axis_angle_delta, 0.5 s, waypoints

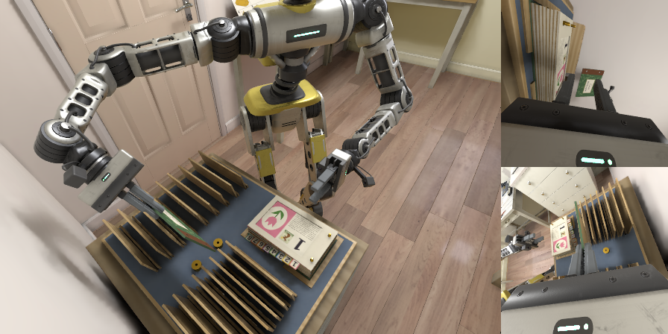R 459 -465 233, 46 59 -66, 51 -79 -34, 3. L 439 -102 114, 52 -86 -2, 3 0 100, 36. Base. Camera 804 -340 642, -69 14 -71, 28 96 -7

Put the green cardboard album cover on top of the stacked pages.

right position: 0.6 18.0 -0.8; rotation: 0.84 0.55 0.01 32.0; gripper: 0.0
left position: -8.5 -5.1 3.3; rotation: -0.63 -0.59 -0.51 29.5
base: 0.0 0.0 0.0
